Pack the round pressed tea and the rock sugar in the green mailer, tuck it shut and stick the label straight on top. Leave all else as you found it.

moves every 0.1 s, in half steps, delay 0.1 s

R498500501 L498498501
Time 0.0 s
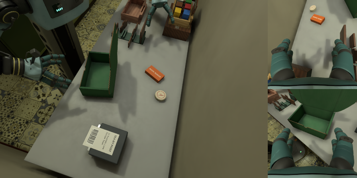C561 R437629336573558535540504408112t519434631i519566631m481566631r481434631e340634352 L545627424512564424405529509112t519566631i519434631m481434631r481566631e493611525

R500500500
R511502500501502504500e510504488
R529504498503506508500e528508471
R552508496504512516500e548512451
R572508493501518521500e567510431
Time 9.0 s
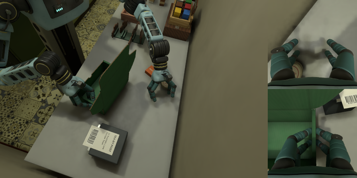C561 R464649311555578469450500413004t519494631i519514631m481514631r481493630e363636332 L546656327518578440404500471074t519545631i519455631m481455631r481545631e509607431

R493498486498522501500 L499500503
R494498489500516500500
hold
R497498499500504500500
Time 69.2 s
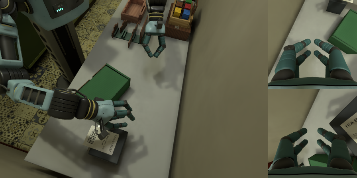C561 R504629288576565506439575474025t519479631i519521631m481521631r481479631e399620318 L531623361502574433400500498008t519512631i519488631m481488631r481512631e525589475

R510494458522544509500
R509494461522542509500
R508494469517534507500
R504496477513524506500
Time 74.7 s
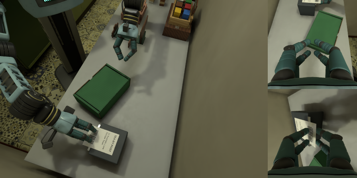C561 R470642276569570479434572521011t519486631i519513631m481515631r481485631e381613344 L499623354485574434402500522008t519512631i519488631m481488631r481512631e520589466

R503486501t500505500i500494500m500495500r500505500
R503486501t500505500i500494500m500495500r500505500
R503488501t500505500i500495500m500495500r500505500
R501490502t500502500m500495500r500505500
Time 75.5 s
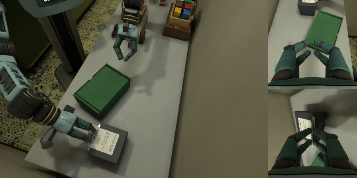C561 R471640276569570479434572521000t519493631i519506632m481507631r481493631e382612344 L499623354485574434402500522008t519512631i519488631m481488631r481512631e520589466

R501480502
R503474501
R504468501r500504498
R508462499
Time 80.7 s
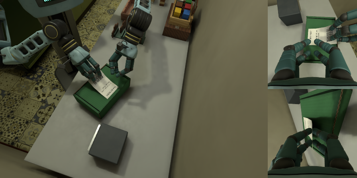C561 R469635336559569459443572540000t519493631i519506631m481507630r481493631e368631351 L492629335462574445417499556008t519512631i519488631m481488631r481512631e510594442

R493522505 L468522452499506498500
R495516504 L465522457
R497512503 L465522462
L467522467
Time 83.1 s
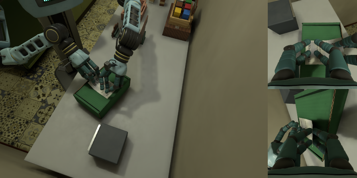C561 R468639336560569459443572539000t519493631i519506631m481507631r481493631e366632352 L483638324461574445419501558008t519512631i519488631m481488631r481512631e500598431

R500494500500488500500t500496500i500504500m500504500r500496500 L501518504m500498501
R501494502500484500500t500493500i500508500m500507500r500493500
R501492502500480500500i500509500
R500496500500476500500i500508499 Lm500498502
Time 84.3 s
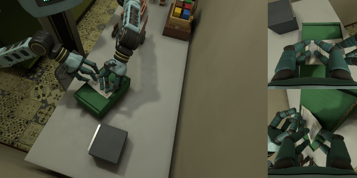C561 R467637338572569490432572510015t519486631i519516631m481514631r481485631e357627348 L483638324461574445419501559008t519512631i519488631m481488631r481512631e500598430

R486498509i500498500
R484496510500496500500 Lm500497503
R481494513
R478492515 Lm500496503
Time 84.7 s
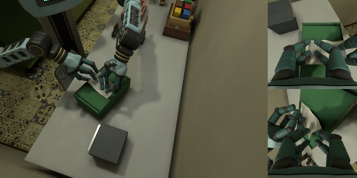C561 R465637339572569493431572507012t519486631i519514631m481514631r481485631e354627348 L483638324461574445419501558008t519512631i519488631m481490631r481513632e500598431

R478492515 Lm500495502
R478492516501504502500 Lm500495502
R477490519501508502500
R475488520500510500500 Lm500494502r500500499
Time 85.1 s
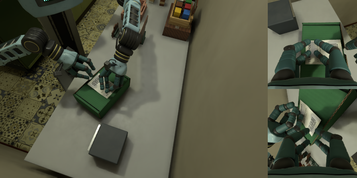C561 R461635342572569491431572508012t519486631i519514631m481514631r481485631e351626348 L483638324462574445419501558008t519512631i519488631m481489631r481512632e500598430

R476488517500510500500
R483490512500508500500
R490494508
hold
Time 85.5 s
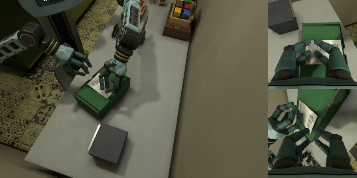C561 R457633344571569488432572511012t519486631i519514631m481514631r481485631e348626348 L483638324462574445419501558008t519512631i519488631m481489630r481512631e500598430

Lm500493503
hold
Lr500500501
hold
hold
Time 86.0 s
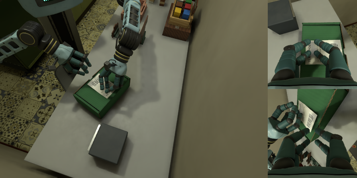C561 R457633344571569488432572512012t519486631i519514631m481514631r481485631e348626348 L483638324462574445419501559008t519512631i519488631m481489631r481512631e500598430

Lm500492504
hold
R504502499
L501518502m500492503
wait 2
R496496499500504500500 L501512502m500491503r500501500
R488492496500506500500 L501506502
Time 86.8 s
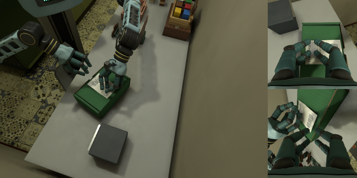C561 R457634344571569488432572512012t519486631i519514631m481514631r481485631e348626348 L483638324462574445419501558008t519512631i519488631m481489631r481512631e500598430

R476484492500510500500 L501496502
R465478487500514500500 L498488505501498502500
R458474483500516500500 L491482510m500491503
R454472478500518500500 L478478516
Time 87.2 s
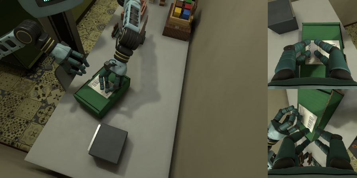C561 R454631342570569484433572516012t519486631i519514631m481514631r481485631e345624348 L483638324462575446419500558008t519512631i519488631m481484633r481513631e501597431

R456470471500520500500 L462480524m500503499
R457470463501522502500 L450486531m500506498r500499500
R458470449501524502500 L446496532m500507498
R457470441498526501500 L451502528m500504498
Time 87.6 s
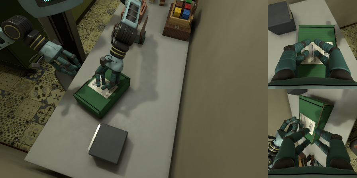C561 R446627337568569476435572523012t519486631i519514631m481514631r481485631e340621348 L477635327462574445418500558008t519512631i519488631m481485633r481512631e504596435

R457470435498528501500 L463510522
R456470433500528500500 L476516515
R460472436500526500500 L487520511
R466476440500524500500 L494522506
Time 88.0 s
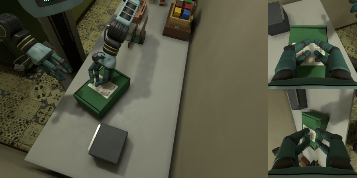C561 R440622326564569467439572533012t519486631i519514631m481514631r481485631e336617347 L471636330462574445418500558008t519512631i519488631m481488631r481512631e505597436

R472480453498518501500 L499518504
R481484466498514501500
R489490481 L498498501
L497490497
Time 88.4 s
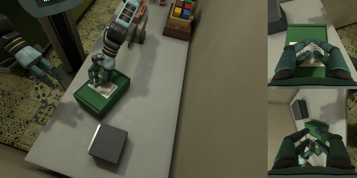C561 R435619318560569460442572538012t519486631i519514631m481514631r481485631e334615347 L471639331462574445418500558008t519512631i519488631m481488631r481512631e505598436

L488486483
L479486471
L479498471
L484512480
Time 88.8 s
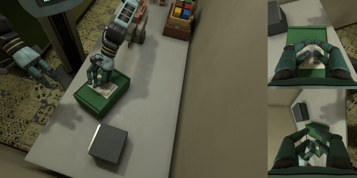C561 R435619317559569459443572539012t519486631i519514631m481514631r481485631e334615347 L469637327461574446418500558008t519512631i519488631m481488631r481512631e502597433

L492518490
L499514496
L502500499
L509488495m500500501
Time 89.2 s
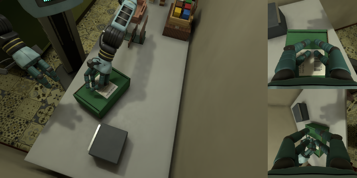C561 R435619317559569459443572539012t519486631i519514631m481514631r481485631e334615347 L468639325461574445418500558008t519512631i519488631m481488630r481512631e501598431

L527484482
L545484471
L544498474
L532512482
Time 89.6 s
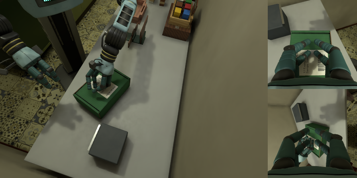C561 R435619317559569459443572539012t519486631i519514631m481514631r481485631e334615347 L472637322461574446418500558008t519512631i519488631m481488631r481512631e498597428

L518518491
L510514498
L506500506
L512490517m500497501
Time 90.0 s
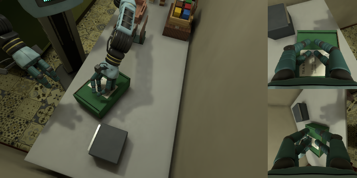C561 R435619317559569459443572539012t519486631i519514631m481514631r481485631e334615347 L475638320461574445419500558008t519512631i519488631m481490631r481512631e496598427

L530486540
L542486563
L540498564m500499500
L529512551
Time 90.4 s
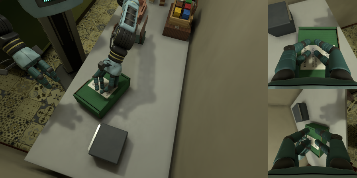C561 R435619317559569459442572539012t519486631i519514631m481514631r481485631e334615347 L480637326462574445418500558008t519512631i519488631m481488631r481512631e504598434

L515518529
L507516514m500501500
L499502509
L492492513
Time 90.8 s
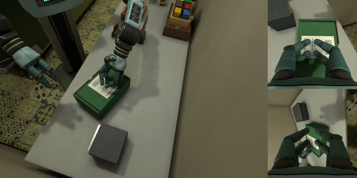C561 R435619317559569459443572539012t519486631i519514631m481514631r481485631e334615347 L482638330462574445418501558008t519512631i519488631m481487631r481512631e506599437

L473488525e513486512
L455488535
L455498533
L465512527
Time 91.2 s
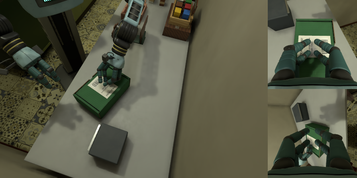C561 R435619317559569459442572539012t519486631i519514631m481514631r481485631e334615347 L478637333462574445418501558008t519512631i519488631m481488631r481512631e509597440

L480518516
L492516507
L498500505
L498488505
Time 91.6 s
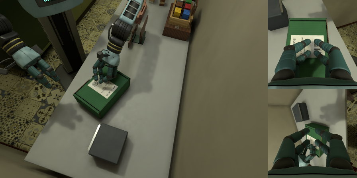C561 R435619317559569459443572539012t519486631i519514631m481514631r481485631e334615347 L475638336462574445418501558008t519512631i519488631m481488631r481512631e509598442

L499486504
hold
hold
hold
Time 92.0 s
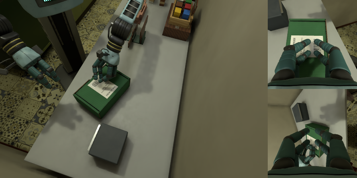C561 R435619317559569459442572539012t519486631i519514631m481514631r481485631e334615347 L475637336461574445418500558008t519512631i519488631m481488631r481512631e509597442

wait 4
R499498504
R498496505
hold
hold
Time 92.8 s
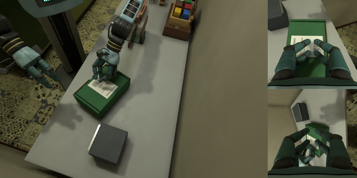C561 R435619317559569459443572539012t519486631i519514631m481514631r481485631e334615347 L475637336461574445418500558008t519512631i519488631m481488631r481512631e509597442

hold
Rt500494500i500506500m500506500r500494500 L503490508t500505500i500495500m500494500r500506500
Rt500484500i500516500m500516500r500484500 L505482515t500517500i500483500m500482500r500518500
L509470524t500518500i500482500m500482500r500518500
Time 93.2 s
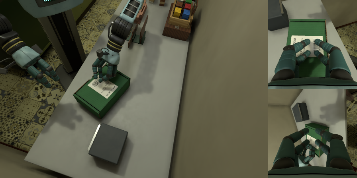C561 R435619317559569459443572539025t519479631i519520631m481520631r481480631e334615347 L475636336461574445418500558019t519518631i519483632m481482631r481518632e510597442

L514464533
L519460546500496500500
Rm500502500 L525458557500490500500
L530456572500482500500
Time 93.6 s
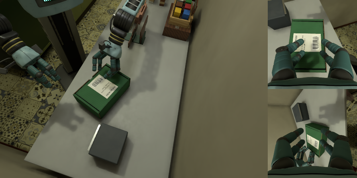C561 R435619317559569459443572539044t519470631i519530631m481530631r481470631e334615347 L478630343463574444417500556045t519531631i519470631m481470631r481530631e514594448

L534454583500474500500
L538456593501466502500
L539456596501462502500
L537460595501460502500
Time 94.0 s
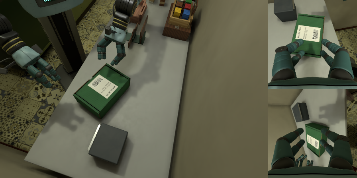C561 R435619317559569459443572539044t519470631i519530631m481530631r481469631e334615347 L484623356472574439409500541045t519531631i519469631m481469631r481531631e519590463

L533464586500462500500
L525472570500470500500
L518480551500478500500
L511488530
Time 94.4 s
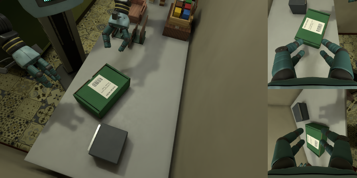C561 R435618318559569459442572539044t519470631i519530631m481530631r481469631e334615347 L489618368484574434403500524045t519531631i519469631m481469631r481531631e521587476

L505494515503492501500
hold
hold
L499500503500500500500
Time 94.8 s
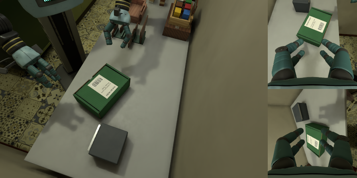C561 R435619317559569459442572539044t519470631i519530631m481530631r481469631e334615347 L490618369486574435402500521045t519531631i519469631m481469631r481531631e521587477

hold
hold
hold
hold
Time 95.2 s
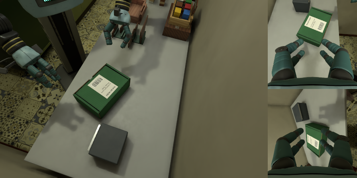C561 R435619318559569459442572539044t519470631i519530631m481530631r481469631e334615347 L490618369486574435402500521045t519531631i519469631m481469631r481531631e521587478

hold
hold
hold
hold
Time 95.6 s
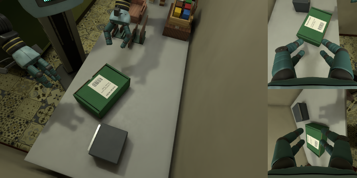C561 R435619317559569459442572539044t519470631i519530631m481530631r481469631e334615347 L490618369486574435402500521045t519531631i519469631m481469631r481531631e521587478

done
